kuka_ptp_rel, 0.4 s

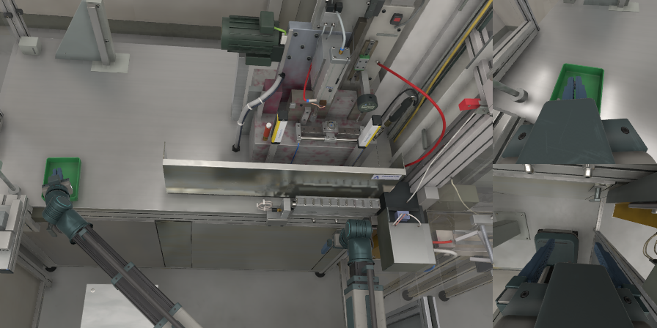R joints 2 4 26 0 -90 0, 482 -182 869, 0 0 -100, -3 -100 0, 80. L joints 48 149 149 34 -44 -43, 697 760 968, 77 28 -58, 34 -94 0, 3. Torso joints 618. Camera 32 284 2409, 45 -9 -89, 0 -100 10

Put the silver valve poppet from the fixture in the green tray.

L: PTP_REL {A1 -0.91, A2 12.9, A3 12.8, A4 -8.81, A5 -6.93, A6 6.27}
L: GRIP(0.0)
